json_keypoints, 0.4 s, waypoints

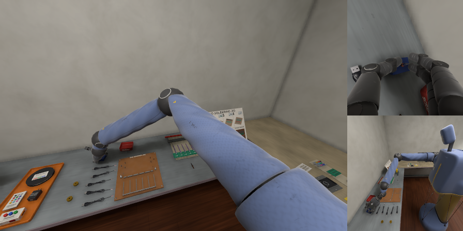R 964 298 850, 68 29 -67, 71 -46 53, 16, tips 0 -19 177, 15 19 178, -15 19 178. Base. Head -16 27. Camera 146 -26 1521, 86 -24 -46, -27 -96 0
{"arm": {"points": [881.7, 264.1, 931.1, 950.9, 306.6, 841.0, 976.4, 290.3, 859.9], "thumb": [0.0, -19.2, 176.8], "index": [15.2, 18.8, 177.9], "middle": [-15.2, 19.1, 177.6]}, "base": [0.0, 0.0, 0.000], "head": [-0.277, 0.469]}

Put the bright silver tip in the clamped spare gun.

{"arm": {"points": [882.4, 264.6, 931.7, 954.9, 303.9, 843.7, 972.0, 292.9, 856.0], "thumb": [0.0, -12.5, 176.5], "index": [15.2, 12.2, 177.9], "middle": [-15.2, 13.4, 177.7]}, "base": [0.5, 0.2, 0.001], "head": [-0.279, 0.460]}
